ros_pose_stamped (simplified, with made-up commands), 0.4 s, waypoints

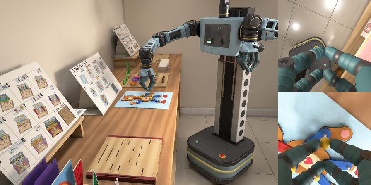R 582 -148 836, 1 3 -100, -97 24 0, 11, tips 19 -13 132, 19 14 132, -19 6 130, -19 -7 131. L 340 354 1004, 0 0 -100, 91 -41 0, 0, tips 19 7 130, 19 -6 130, -19 -8 131, -19 5 130. Base. Camera 1392 944 1343, -52 -77 -37, -81 58 -7
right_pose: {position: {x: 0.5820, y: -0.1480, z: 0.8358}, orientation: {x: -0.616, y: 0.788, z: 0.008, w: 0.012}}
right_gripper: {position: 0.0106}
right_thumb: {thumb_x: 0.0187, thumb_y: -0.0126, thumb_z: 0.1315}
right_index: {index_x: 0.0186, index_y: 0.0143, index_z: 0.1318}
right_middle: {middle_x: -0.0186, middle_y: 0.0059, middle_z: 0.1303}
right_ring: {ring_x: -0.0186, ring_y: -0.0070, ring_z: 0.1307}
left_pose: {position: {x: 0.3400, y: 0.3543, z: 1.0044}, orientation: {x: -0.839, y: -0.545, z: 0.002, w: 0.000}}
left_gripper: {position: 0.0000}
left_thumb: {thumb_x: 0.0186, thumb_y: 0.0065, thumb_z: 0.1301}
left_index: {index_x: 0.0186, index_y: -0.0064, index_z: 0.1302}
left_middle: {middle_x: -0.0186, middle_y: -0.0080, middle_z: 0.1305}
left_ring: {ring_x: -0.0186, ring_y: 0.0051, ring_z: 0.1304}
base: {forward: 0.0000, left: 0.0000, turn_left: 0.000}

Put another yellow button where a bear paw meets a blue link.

right_pose: {position: {x: 0.5812, y: -0.1498, z: 0.8240}, orientation: {x: -0.616, y: 0.788, z: 0.008, w: 0.012}}
right_gripper: {position: 0.0000}
right_thumb: {thumb_x: 0.0187, thumb_y: -0.0078, thumb_z: 0.1300}
right_index: {index_x: 0.0186, index_y: 0.0062, index_z: 0.1292}
right_middle: {middle_x: -0.0186, middle_y: 0.0015, middle_z: 0.1283}
right_ring: {ring_x: -0.0186, ring_y: -0.0027, ring_z: 0.1290}
left_pose: {position: {x: 0.3402, y: 0.3544, z: 1.0043}, orientation: {x: -0.838, y: -0.546, z: 0.002, w: 0.000}}
left_thumb: {thumb_x: 0.0186, thumb_y: 0.0046, thumb_z: 0.1296}
left_index: {index_x: 0.0186, index_y: -0.0032, index_z: 0.1290}
left_middle: {middle_x: -0.0186, middle_y: -0.0049, middle_z: 0.1294}
left_ring: {ring_x: -0.0186, ring_y: 0.0013, ring_z: 0.1294}
base: {forward: -0.0002, left: -0.0001, turn_left: 0.000}
